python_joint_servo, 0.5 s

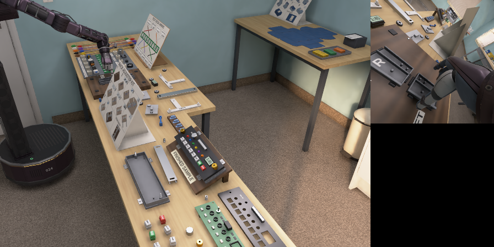R joints 54 47 -84 52 48 -78 125, 465 -473 852, -2 0 -100, -27 -96 0, 60, tips 12 -10 103, 13 89 104, 5 36 63, -8 34 55, -18 33 50. Torso joints 792. Base. Camera -315 -2235 1707, 51 66 -55, 79 -61 0
arm.servo_j([0.942, 0.821, -1.466, 0.910, 0.839, -1.358, 2.174])
arm.gripper.move(0.060)
arm.move_thumb(0.012, -0.010, 0.103)
arm.move_index(0.013, 0.089, 0.104)
arm.move_middle(0.005, 0.036, 0.063)
arm.move_ring(-0.008, 0.034, 0.055)
arm.move_little(-0.018, 0.033, 0.050)
torso.move(0.792)
base.move(0.000, 0.000, 0.000)

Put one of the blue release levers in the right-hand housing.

arm.servo_j([1.058, 0.934, -1.698, 1.233, 0.842, -1.331, 2.248])
arm.gripper.move(0.028)
arm.move_thumb(0.013, 0.012, 0.105)
arm.move_index(0.013, 0.064, 0.105)
arm.move_middle(0.006, 0.036, 0.063)
